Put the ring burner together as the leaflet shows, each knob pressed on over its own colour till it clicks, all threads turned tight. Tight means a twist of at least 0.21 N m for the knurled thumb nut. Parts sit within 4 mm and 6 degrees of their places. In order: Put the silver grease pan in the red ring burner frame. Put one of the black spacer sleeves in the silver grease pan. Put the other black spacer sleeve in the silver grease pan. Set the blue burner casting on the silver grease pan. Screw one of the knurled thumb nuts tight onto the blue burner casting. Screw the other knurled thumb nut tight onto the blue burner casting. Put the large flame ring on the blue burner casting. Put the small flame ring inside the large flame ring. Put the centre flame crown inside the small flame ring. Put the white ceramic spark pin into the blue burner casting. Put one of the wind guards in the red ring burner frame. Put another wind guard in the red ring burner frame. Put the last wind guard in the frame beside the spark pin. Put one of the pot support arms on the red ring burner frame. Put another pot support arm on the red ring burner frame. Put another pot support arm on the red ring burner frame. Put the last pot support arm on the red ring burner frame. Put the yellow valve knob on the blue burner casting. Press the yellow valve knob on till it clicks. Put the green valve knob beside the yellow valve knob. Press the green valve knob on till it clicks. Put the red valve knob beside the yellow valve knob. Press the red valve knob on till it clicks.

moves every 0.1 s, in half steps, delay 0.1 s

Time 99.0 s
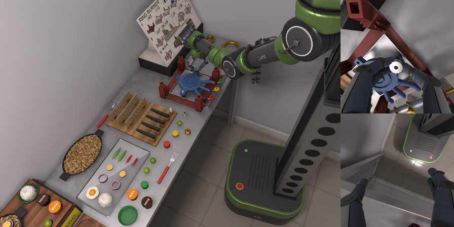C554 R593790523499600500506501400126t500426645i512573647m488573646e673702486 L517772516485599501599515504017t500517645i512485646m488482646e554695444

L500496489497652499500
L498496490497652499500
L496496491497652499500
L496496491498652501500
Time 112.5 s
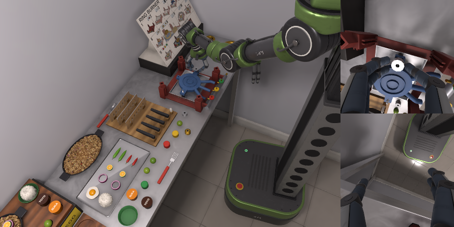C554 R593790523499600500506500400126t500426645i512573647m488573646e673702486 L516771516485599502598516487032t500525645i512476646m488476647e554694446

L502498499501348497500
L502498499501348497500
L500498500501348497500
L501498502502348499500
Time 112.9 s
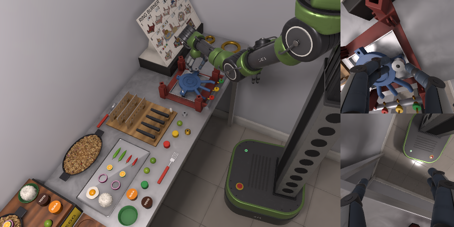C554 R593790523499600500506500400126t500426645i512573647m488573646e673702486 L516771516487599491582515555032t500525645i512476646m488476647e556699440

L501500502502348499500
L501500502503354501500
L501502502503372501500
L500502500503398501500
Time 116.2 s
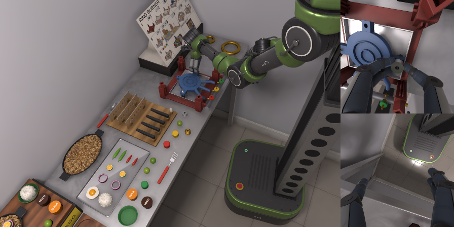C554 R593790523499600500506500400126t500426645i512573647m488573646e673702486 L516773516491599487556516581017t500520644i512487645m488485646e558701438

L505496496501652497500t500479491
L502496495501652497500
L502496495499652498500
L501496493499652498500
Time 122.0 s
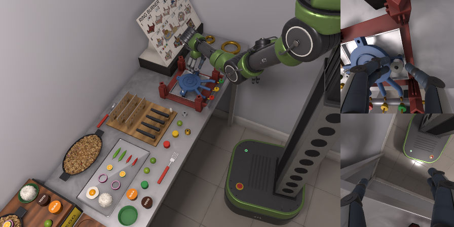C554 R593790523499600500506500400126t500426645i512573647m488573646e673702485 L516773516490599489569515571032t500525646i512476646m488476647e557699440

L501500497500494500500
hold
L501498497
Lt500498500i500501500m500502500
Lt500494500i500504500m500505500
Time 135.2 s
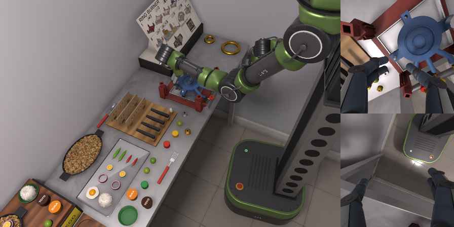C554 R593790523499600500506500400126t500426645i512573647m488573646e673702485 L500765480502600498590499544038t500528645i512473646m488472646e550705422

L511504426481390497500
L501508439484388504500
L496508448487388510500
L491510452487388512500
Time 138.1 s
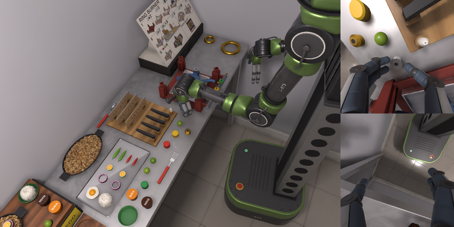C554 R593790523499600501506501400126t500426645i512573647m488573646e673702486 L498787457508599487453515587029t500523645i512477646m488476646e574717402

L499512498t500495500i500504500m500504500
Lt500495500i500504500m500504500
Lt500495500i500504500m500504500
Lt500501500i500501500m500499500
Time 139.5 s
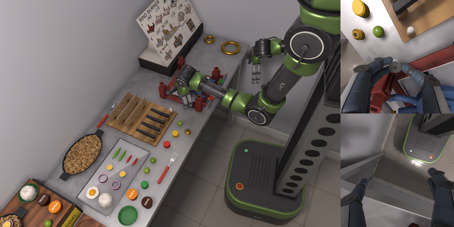C554 R593790522499600501506501400126t500426645i512573647m488573646e673702486 L500777464506599487456515588016t500515644i512482646m488481646e573717404

L538414618500510500500
L529444592
L519476557
L511498526
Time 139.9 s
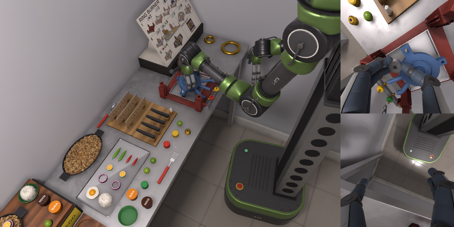C554 R593790523499600500506501400126t500426645i512573647m488573646e673702486 L505763483505599486460515591016t500515644i512482646m488481646e569714413

hold
hold
hold
hold
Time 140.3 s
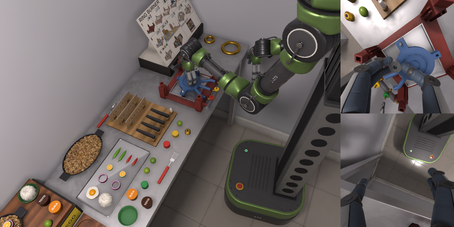C554 R593790523499600500506501400126t500426645i512573647m488573646e673702486 L506763486506599486461515591016t500515644i512482646m488481646e569714414

Li500517493 B501504500
B503515499
B506530499
B508543499
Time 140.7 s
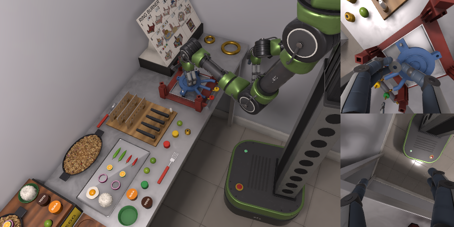C554 R592790520499600500506500400126t500426645i512573647m488573646e670702480 L505763484505599486461515591016t500515644i512482646m488481646e565714409

B510552499
B511554499
B510551499
B508541500
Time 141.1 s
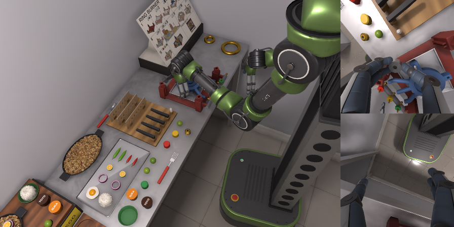C554 R581790498499600501506501400126t500426645i512573647m488573646e659702460 L494763462506599487461514591016t500515644i512482646m488481646e555714388

B505527500
B502511500
hold
hold
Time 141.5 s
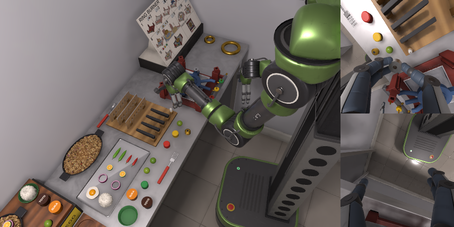C554 R576790489499600501506501400126t500426645i512573647m488573646e655702452 L489763453506599487461514591016t500515644i512482646m488481646e551714382

hold
hold
hold
hold
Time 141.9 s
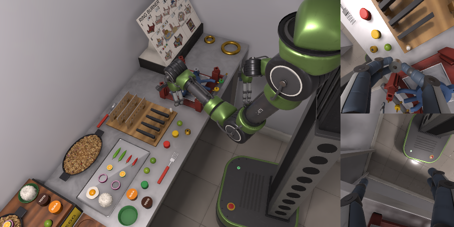C554 R577790491499600500505500400126t500426645i512573647m488573646e656702453 L490763455505599486461515591016t500515644i512482646m488481646e551714382

hold
hold
Lt500481491m500518493
hold
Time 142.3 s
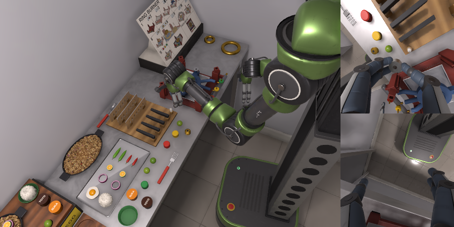C554 R576790490499600501506501400126t500426645i512573647m488573646e656702453 L489763454506599487461515591016t500515644i512482646m488481646e551714382

hold
hold
L509498522500502500500
L517498551500504500500
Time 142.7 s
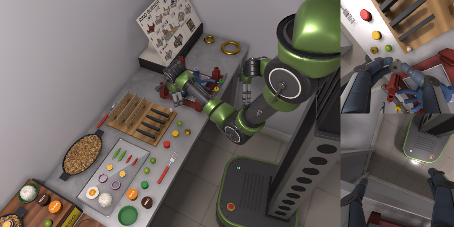C554 R576790490499600500505500400126t500426645i512573647m488573646e656702453 L489763454506599486461515591016t500515644i512482646m488481646e551714382

L529496592500508500500
L536498619500510500500
L540506629500512500500
L536516619502510499500
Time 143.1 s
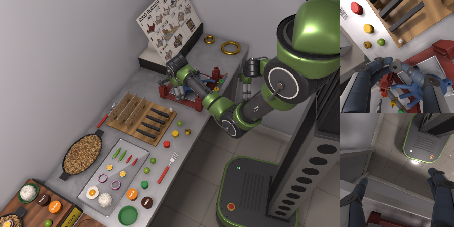C554 R576790490499600501505501400126t500426645i512573647m488573646e656702453 L493763466505599486464515592016t500515644i512482646m488481646e549711389

L527524582502508499500
L516524543
L509516516
L503508503
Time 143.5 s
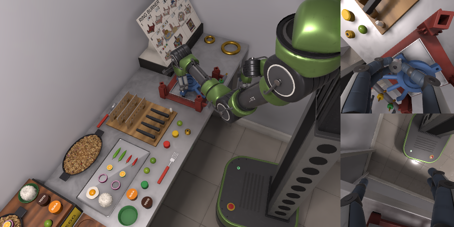C554 R576790491499600500506500400126t500426645i512573647m488573646e656702453 L497767481505599485469515594016t500515644i512482646m488481646e546706400

hold
hold
hold
L500502500
L498506501
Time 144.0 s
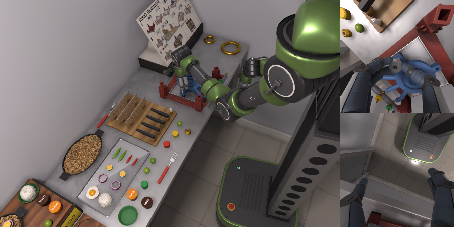C554 R576790490499600500506500400126t500426645i512573647m488573646e656702453 L497768482505599486469515594016t500515644i512482646m488481646e546706400

L498512501
L500516500
L501518497
L501516497
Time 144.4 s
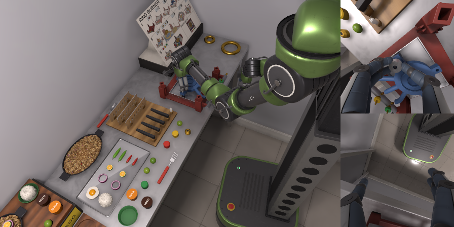C554 R576790490499600500505500400126t500426645i512573647m488573646e656702453 L497770483505599486469515594016t500515644i512482646m488481646e546705401

Lt500482492i500518493
L501506497
hold
hold
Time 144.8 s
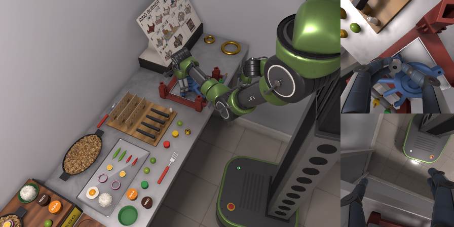C554 R577790490499600500506501400126t500426645i512573647m488573646e656702453 L497772482505599486469515594016t500515644i512482646m488481646e545705401

hold
L504502498500526500500
L504502498500558500500
L506502498500596500500
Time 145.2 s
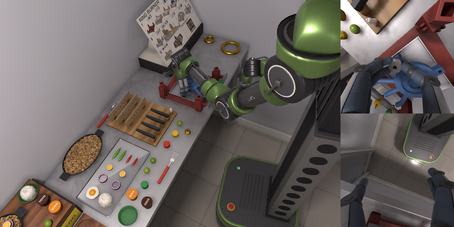C554 R576790490499600500506501400126t500426645i512573647m488573646e656702453 L497772483503599485480515597016t500515644i512482646m488481646e545705401

L507502497500622500500
L509502496500640500500
L508502494500650500500
L508502492502652499500
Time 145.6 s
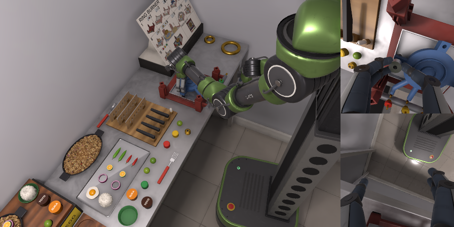C554 R577790490499600500505500400126t500426645i512573647m488573646e656702453 L498772482492599486546516587016t500515644i512483646m488482646e542703404

L508502492501654497500
L505502491501654497500
L504502490499654498500
L502502488499654498500
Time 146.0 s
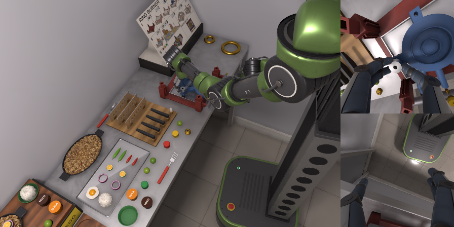C554 R577790490499600500505501400126t500426645i512573647m488573646e656702453 L498772482484599497596516524016t500516644i512483646m488482645e538698409

L500502489497652499500
L498502490497652499500
L498502490497652499500
L496502491497654499500
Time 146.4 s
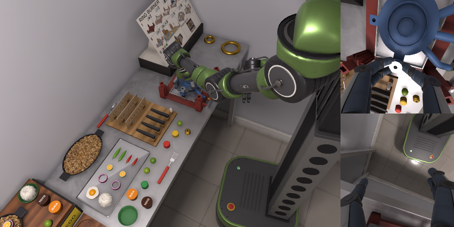C554 R577790490499600500506501400126t500426645i512573647m488573646e656702453 L498772481485599508588517455016t500516644i512484646m488482645e536694414

L494502492497654499500
L492502492496654500500
L493502494496654502500
L492502497497652503500
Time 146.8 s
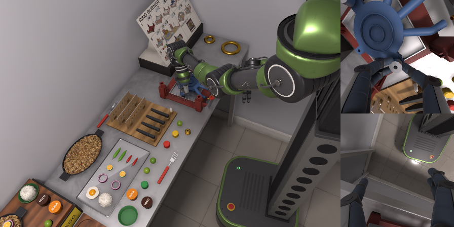C554 R577790490499600500506501400126t500426645i512573647m488573646e656702453 L498772481498599516516516403016t500516644i512483646m488483645e538692417

L492502497499652503500
L491502499499654503500
L492502501499654503500
L493502503499654503500
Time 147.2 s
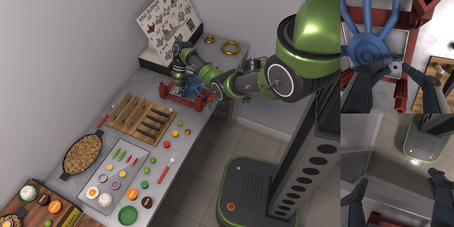C554 R577790490499600500506501400126t500426645i512573647m488573646e656702453 L497772481510599513439517422016t500516644i512483646m488483645e542697413

L495502504500654504500
L496502506500654504500
L498502505502654504500
L500502506502654504500
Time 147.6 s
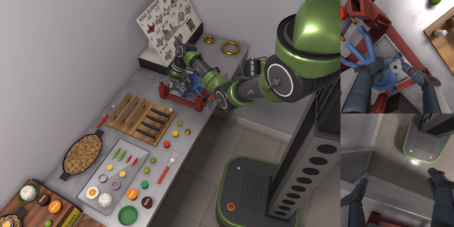C554 R576790490499600500506501400126t500426645i512573647m488573646e656702453 L497772481516599503403516483016t500516644i512483646m488482645e545701408

L500502506502650504500
L500502506502630504500
L502502504503602503500
L501502502503566501500
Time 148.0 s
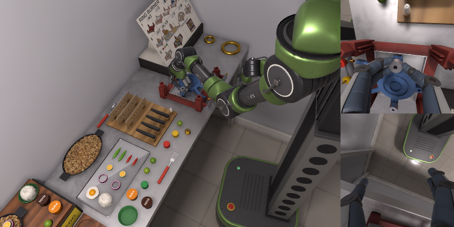C554 R576790490499600500505501400126t500426645i512573647m488573646e656702453 L497772482513599491418516555016t500516644i512483646m488482645e547705403

L501502502503536501500
hold
hold
hold
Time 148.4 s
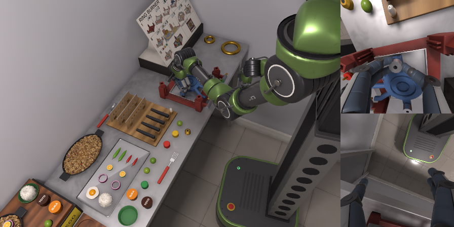C554 R577790490499600501505501400126t500426645i512573647m488573646e656702453 L497772482510599489432515572016t500516644i512483646m488482645e547705402

hold
Lt500486495i500513495m500513495
L500500500500496500500t500495499i500505499m500505499
L499498498500474500500t500501500i500499500m500499500
L498496496500442500500t500502500i500498500m500498500
L500496494500406500500t500503500i500497500m500498500
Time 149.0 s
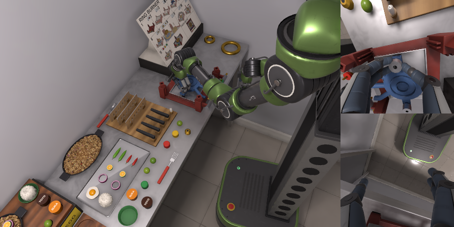C554 R576790490499600500505501400126t500426645i512573647m488573646e656702453 L496772482511599490427515567019t500517645i512481646m488480646e547705402

L499496492500378500500t500504500i500497500m500497500
L499496492500360500500
L499496492501352502500m500500499
L499494492501348502500t500502500m500501500
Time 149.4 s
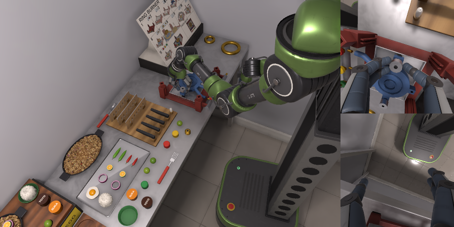C554 R576790490499600500505500400126t500426645i512573647m488573646e656702453 L497772481516599499402516510026t500521645i512478646m488477646e546703406

L501496491501348502500t500503500i500499500m500500501
L503496490499348503500i500498500m500499501
L503498492499348503500
L505498491498350501500t500502501m500499500
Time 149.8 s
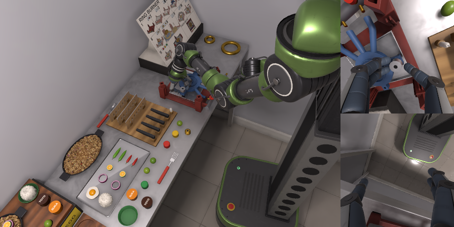C554 R576790490499600500505500400126t500426645i512573647m488573646e656702453 L497772481511599511426516434029t500524645i512477646m488477647e543698412

L506496493498350501500
L506496493498350501500
L507496495498348501500
L507496495499348498500
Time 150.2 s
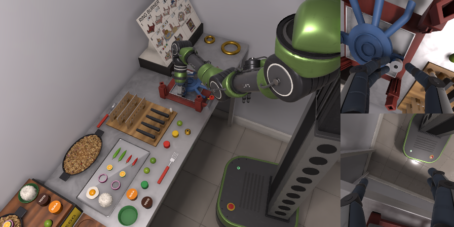C554 R576790490499600500506500400126t500426645i512573647m488573646e656702453 L497771481499599516498516401032t500525646i512476646m488476647e539693416

L507496497499348498500
L507498497499348498500
L506498498499348498500
L506498500501348497500
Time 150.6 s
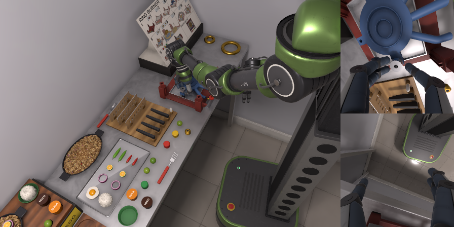C554 R576790490499600500505500400126t500426645i512573647m488573646e656702453 L498771481488599511572516432032t500525646i512476646m488476647e537693415

L505498502501348497500
L503496503502348499500
L503496503502348499500
L503496503502348499500
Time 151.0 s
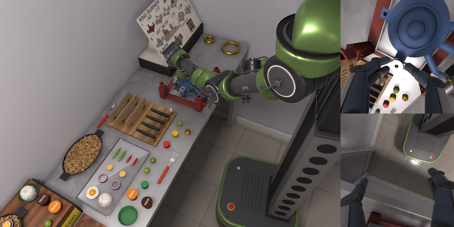C554 R576790490499600500506500400126t500426645i512573647m488573646e656702453 L498771481483599498598517507032t500525646i512476646m488476647e538697410

L503498501503348497500
L501498502504348498500
L498498501504350498500
L496500502504350500500
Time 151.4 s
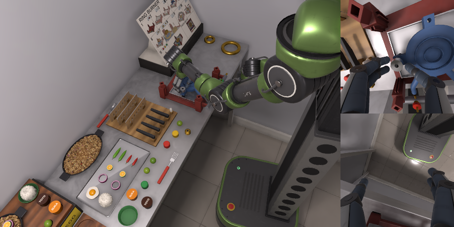C554 R576790490499600500506500400126t500426645i512573647m488573646e656702453 L498771482490599487561517578032t500525646i512476646m488476647e542703404

L496502502504354500500
L498502501504372500500
L499502503504398500500
L500502500504434500500
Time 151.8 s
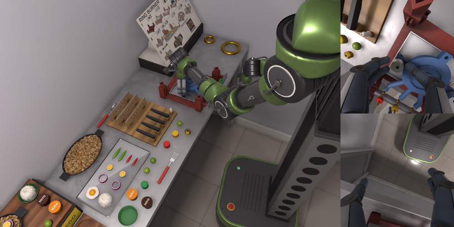C554 R576790490499600500505500400126t500426645i512573647m488573646e656702453 L497771482501599484490516598032t500525646i512476646m488476647e545705401

L500500500
hold
hold
hold
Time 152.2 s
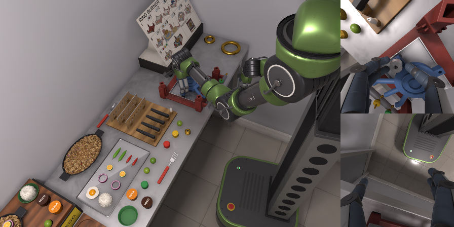C554 R576790490499600500505500400126t500426645i512573647m488573646e656702453 L497772482504599486469514594032t500525646i512476646m488476647e546706400

hold
hold
hold
L502498495
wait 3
Lt500495500i500504500m500504500
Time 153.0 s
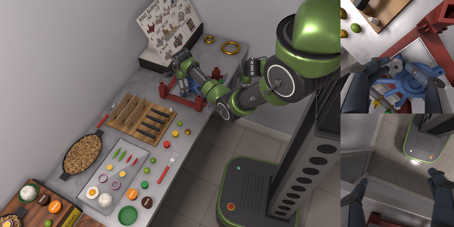C554 R576790490499600500505500400126t500426645i512573647m488573646e656702453 L497772482504599486469514594032t500525646i512476646m488476647e546706400

Lm500505500
Lt500495500i500504500m500505500
Lt500495500i500504500m500505500
Lt500497500i500504500m500505500
L501498497500504500500t500500499i500504500m500505500
L503500497500528500500t500495498i500502499m500503499
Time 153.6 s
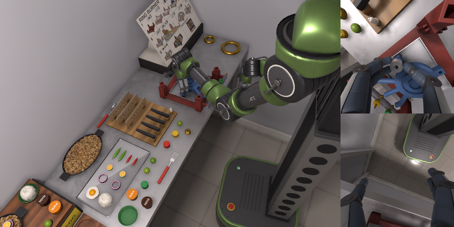C554 R576790490499600500505500400126t500426645i512573647m488573646e656702453 L497772482504599486469514594022t500520646i512481646m488482647e546706400

L503500497500556500500t500486494i500508497m500509496
L506500498500592500500t500477490i500514494m500515493
L507498497500620500500t500476489i500516494m500516493
L507498495500640500500
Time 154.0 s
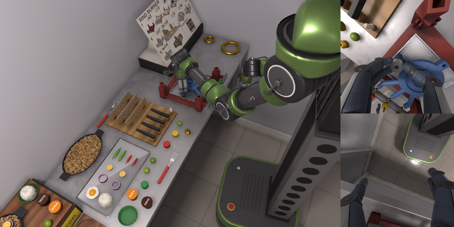C554 R576790490499600500505500400126t500426645i512573647m488573646e656702453 L497772482499599485501515599017t500518644i512484645m488484646e544705401

L508498492500648500500
L508498492502652499500
L507498491501652497500
L507498491501654497500
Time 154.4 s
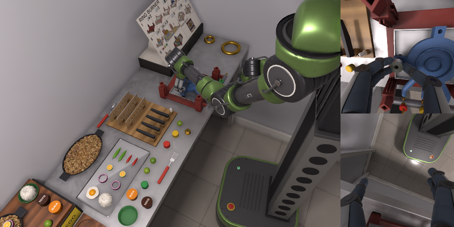C554 R576790491499600500505500400126t500426645i512573647m488573646e656702453 L498772482488599490571516569017t500518644i512484646m488484646e540701405

L504498490499652498500
L504498488499652498500
L502496488497652499500
L502496488497652499500
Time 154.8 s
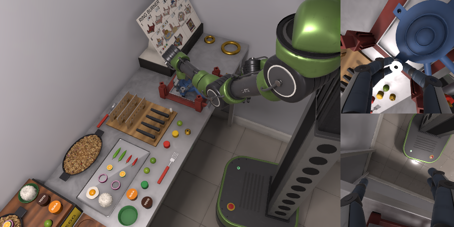C554 R576790490499600500506500400126t500426645i512573647m488573646e656702453 L498772481484599503599516494016t500518644i512484646m488484646e537695411

L499496487496652500500
L499496487496652500500
L497496488496652500500
L496498491496652500500t500479491i500516493m500517493
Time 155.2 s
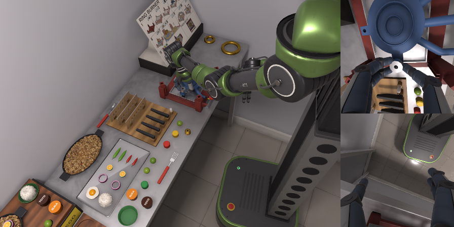C554 R576790490499600500505500400126t500426645i512573647m488573646e656702453 L498772481489599512569516430016t500517644i512483646m488484646e536692415

L494496492498652501500
L495496493498652501500
L495496493499652503500
L496496495497652503500
